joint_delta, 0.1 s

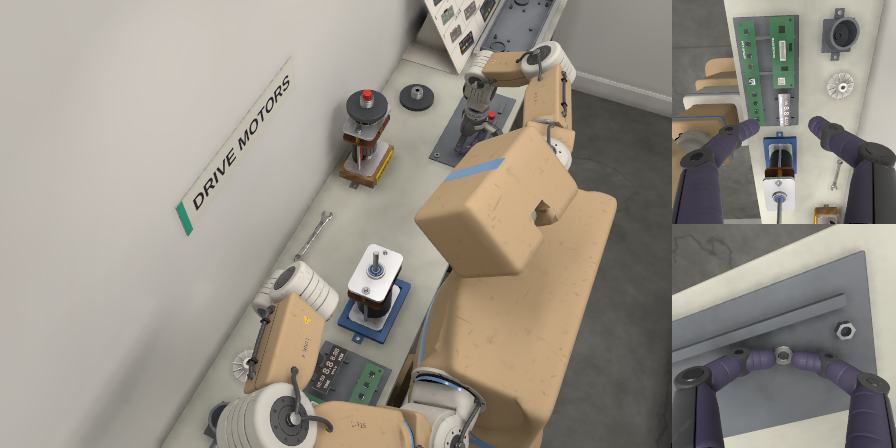R joints 93 82 -131 73 -52 11 17, 239 -646 4, 0 0 -100, 38 93 0, 12, tips 0 -15 130, 0 14 130. L joints 144 31 -112 126 -69 40 4, 296 216 316, 0 0 -100, 100 1 0, 46, tips 0 31 146, 0 -31 146. Torso joints 488. Base. Camera 3 551 1388, 28 -48 -83, -89 -45 -4

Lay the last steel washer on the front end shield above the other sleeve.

R496499499499505502501495t500502500i500497500 L500500500500500500500501i500500500 B500500500
